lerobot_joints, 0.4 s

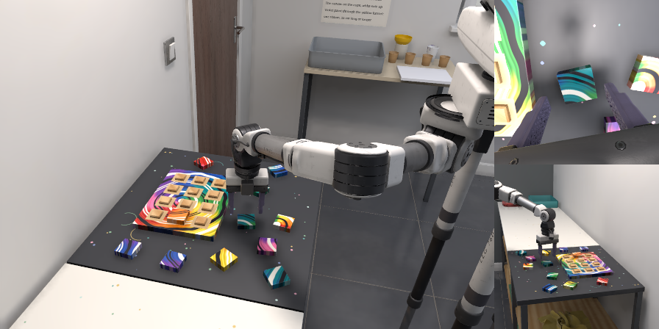R joints -59 103 102 110 82 74 26, 706 43 55, 0 0 -100, -97 -25 0, 70. Torso joints 639. Base. Camera 529 919 749, 17 -83 -52, -98 -22 3
{"j1.pos": -58.6, "j2.pos": 102.9, "j3.pos": 102.4, "j4.pos": 110.3, "j5.pos": 81.7, "j6.pos": 74.3, "j7.pos": 26.2, "grip.pos": 64, "t1.pos": 639.2, "forward.pos": 0.0, "left.pos": 0.0, "turn_left.pos": 0.0}

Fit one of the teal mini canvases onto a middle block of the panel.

{"j1.pos": -58.0, "j2.pos": 100.8, "j3.pos": 105.4, "j4.pos": 110.2, "j5.pos": 84.7, "j6.pos": 72.2, "j7.pos": 24.9, "grip.pos": 64, "t1.pos": 639.2, "forward.pos": -0.2, "left.pos": -0.1, "turn_left.pos": 0.0}
